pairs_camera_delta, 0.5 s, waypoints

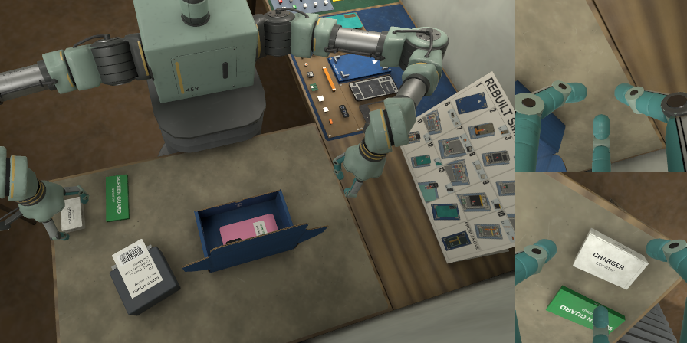R -484 107 857, -7 41 91, -26 -89 38, 96, tips 0 -56 146, 49 28 146, -49 28 146. L 234 26 880, -9 47 88, 95 -21 22, 33, tips 0 24 146, 21 -12 147, -21 -12 146. Base. Camera 1769, 7 -41 -91

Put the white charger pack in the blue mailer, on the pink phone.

R: position x=-3 y=+15 z=+33 rotation rx=+0.1 ry=-0.4 rz=-0.9 grip=-36 thumb thumb_x=+0 thumb_y=+19 thumb_z=+0 index index_x=-17 index_y=-10 index_z=+0 middle middle_x=+17 middle_y=-10 middle_z=+0 | L: position x=+0 y=+0 z=+0 grip=+1 index index_x=+0 index_y=+0 index_z=+0 middle middle_x=+0 middle_y=+0 middle_z=+0 | base forward=+0 left=+0 turn_left=+0.0
